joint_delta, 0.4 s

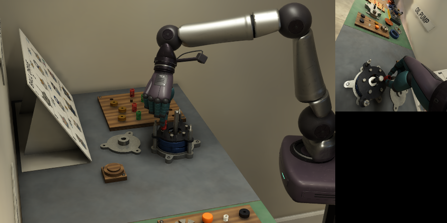R joints -7 20 -6 81 41 75 -89, 530 133 89, 0 1 -100, 18 98 1, 4, tips 15 32 124, 16 58 126, 7 44 64, -11 42 57, -22 42 52. Torso joints 494. Base. Camera 454 1466 844, 4 -88 -48, -100 -6 3

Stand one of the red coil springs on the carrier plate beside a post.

R501503502513503487491496t501507498i501493498m500500500r500500500l501499501 B500500500
